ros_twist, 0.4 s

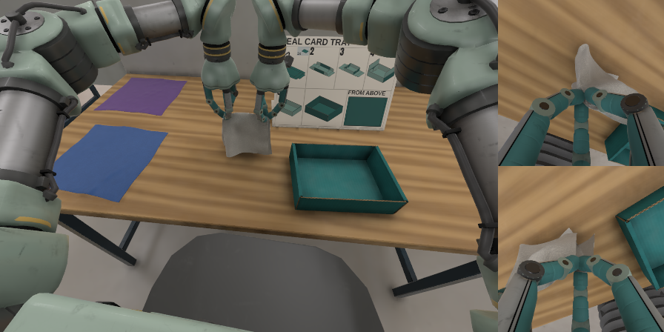R 577 32 953, 1 -1 -100, -84 -54 -1, 1, tips 0 -9 145, 3 0 146, -12 6 145. L 570 153 953, 1 0 -100, 89 -46 1, 3, tips 0 13 146, 4 -1 147, -9 -5 146. Base. Head 9 49. Camera 104 13 1278, 65 10 -75, 15 -99 0

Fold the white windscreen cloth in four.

right_twist: {linear: {x: -0.079, y: -0.001, z: -0.044}, angular: {x: 0.00, y: -0.11, z: 0.01}}
right_gripper: {position: 0.010}
right_thumb: {thumb_x: 0.000, thumb_y: 0.000, thumb_z: 0.000}
right_index: {index_x: 0.000, index_y: 0.000, index_z: 0.000}
right_middle: {middle_x: 0.000, middle_y: 0.000, middle_z: 0.000}
left_twist: {linear: {x: -0.075, y: -0.001, z: -0.041}, angular: {x: 0.02, y: -0.11, z: 0.00}}
left_gripper: {position: 0.013}
left_thumb: {thumb_x: 0.000, thumb_y: 0.000, thumb_z: 0.000}
left_index: {index_x: 0.000, index_y: 0.000, index_z: 0.000}
left_middle: {middle_x: 0.000, middle_y: 0.000, middle_z: 0.000}
cmd_vel: {linear: {x: 0.000, y: 0.000}, angular: {z: 0.000}}
head: {pan: 0.00, tilt: 0.00}
